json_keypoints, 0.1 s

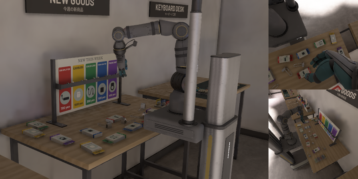R 342 128 330, 24 -72 -65, -25 60 -76, 29, tips 13 19 104, 18 60 105, 4 60 106. Base. Camera -681 1474 622, 57 -79 -22, -81 -59 3
{"arm": {"points": [312.8, 214.8, 407.6, 347.8, 113.4, 348.6, 335.7, 142.7, 311.4], "thumb": [12.7, 18.6, 104.3], "index": [17.7, 60.0, 105.4], "middle": [3.5, 60.2, 105.6]}, "base": [0.0, 0.0, 0.000]}

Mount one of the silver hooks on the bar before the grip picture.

{"arm": {"points": [336.4, 226.2, 367.4, 382.6, 138.3, 295.7, 356.2, 164.7, 263.3], "thumb": [13.0, 18.5, 104.4], "index": [17.7, 60.1, 105.4], "middle": [3.5, 60.4, 105.9]}, "base": [0.0, 0.1, 0.000]}
